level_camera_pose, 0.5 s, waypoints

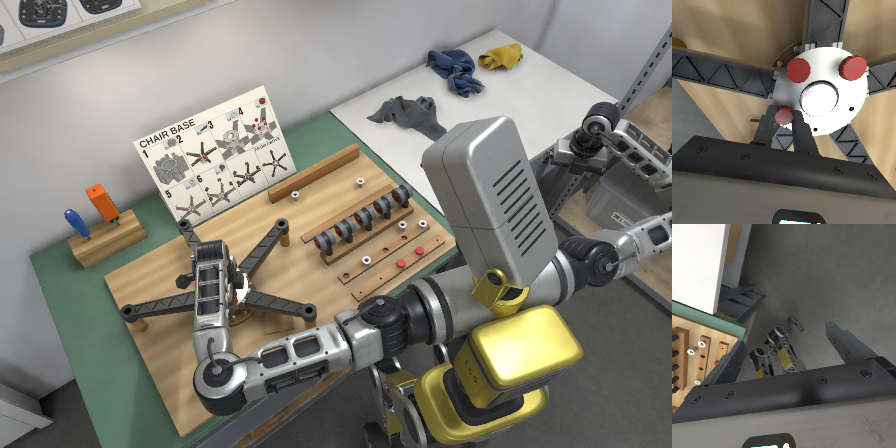R 576 866 747, 0 100 0, 96 0 -29, 110. L -268 1008 490, 0 100 0, -5 0 100, 23. Base. Camera 1124, 0 81 58, 100 1 0
R644717437500600500596500471110 L433752372500600500495500600023 B500500500

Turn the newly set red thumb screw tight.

L433752372500600500586500551000
